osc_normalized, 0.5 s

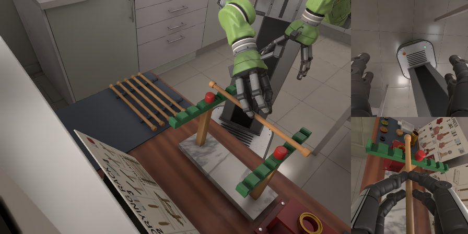R 636 91 255, 56 59 -58, 82 -33 46, 0, tips 18 -8 146, 18 5 146, -18 11 147, -18 -14 146. L 301 96 213, 6 -13 -99, -30 -95 10, 126, tips 18 74 147, 18 -74 147, -18 -74 147, -18 74 147. Base. Camera 1111 96 652, -62 -31 -72, -50 87 5

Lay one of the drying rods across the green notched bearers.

[0.000, -0.007, -0.006, 0.000, 0.000, 0.000, 1.00, 0.000, 0.000, 0.000, 0.000, 0.000, 0.000, 0.000, 0.000, 0.000, 0.000, 0.000, 0.000, -0.001, -0.002, 0.000, 0.000, 0.000, 0.000, -1.00, 0.000, 0.000, 0.000, 0.000, 0.000, 0.000, 0.000, 0.000, 0.000, 0.000, 0.000, 0.000, 0.000, 0.000, 0.000]
